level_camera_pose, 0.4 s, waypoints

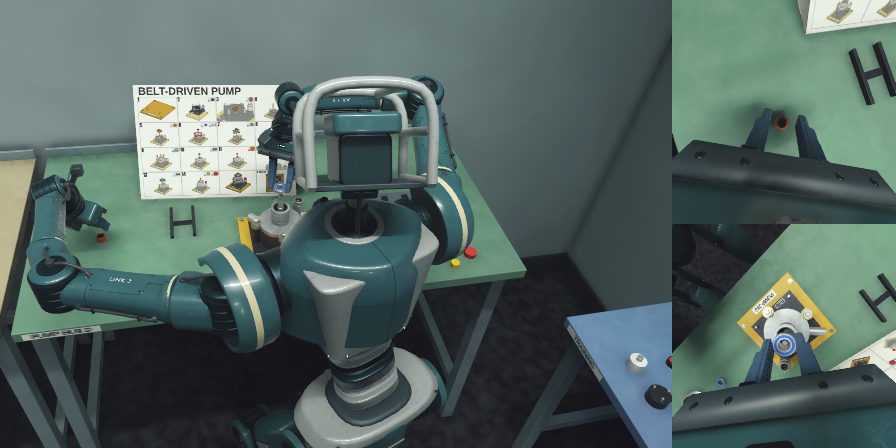R -68 887 1082, -8 97 -24, -96 -1 29, 30. L -514 1026 1064, 15 86 48, 96 0 -30, 34. Base. Camera 1082, 5 68 73, 100 -7 0
R483722521492597476404499529030 L372757516515586548596500470034 B500500500

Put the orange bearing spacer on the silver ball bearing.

R483722521492597476404499529021 L372758516515586548596500471034
